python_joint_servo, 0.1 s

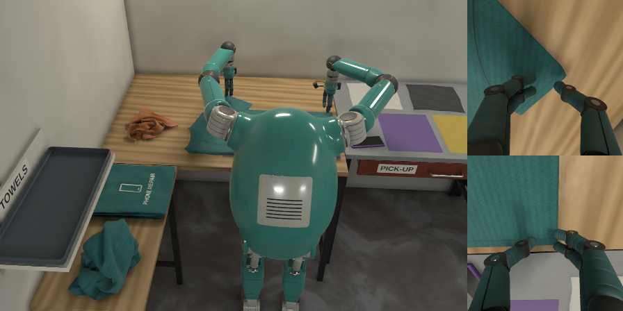R joints 110 62 -81 82 97 -84 42, 592 -221 850, 0 0 -100, 100 3 0, 26, tips 0 -22 145, 12 21 147, -12 20 146. L joints 106 45 -63 38 -98 93 28, 691 272 853, 0 1 -100, 98 21 0, 27, tips 0 23 145, 12 -22 147, -12 -22 147. Torso joints 385. Base. Camera -1319 87 2074, 77 6 -63, 8 -100 0
right.servo_j([1.914, 1.083, -1.409, 1.432, 1.689, -1.465, 0.733])
right.gripper.move(0.026)
right.move_thumb(0.000, -0.022, 0.145)
right.move_index(0.012, 0.021, 0.147)
right.move_middle(-0.012, 0.020, 0.146)
left.servo_j([1.854, 0.779, -1.103, 0.669, -1.715, 1.624, 0.494])
left.gripper.move(0.027)
left.move_thumb(0.000, 0.023, 0.145)
left.move_index(0.012, -0.022, 0.147)
left.move_middle(-0.012, -0.022, 0.147)
torso.move(0.385)
base.move(0.000, 0.000, 0.000)

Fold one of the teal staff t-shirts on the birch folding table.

right.servo_j([1.886, 1.075, -1.413, 1.415, 1.672, -1.441, 0.719])
right.move_thumb(0.000, -0.022, 0.146)
right.move_index(0.012, 0.021, 0.146)
right.move_middle(-0.012, 0.021, 0.146)
left.servo_j([1.843, 0.748, -1.109, 0.606, -1.721, 1.593, 0.458])
left.gripper.move(0.028)
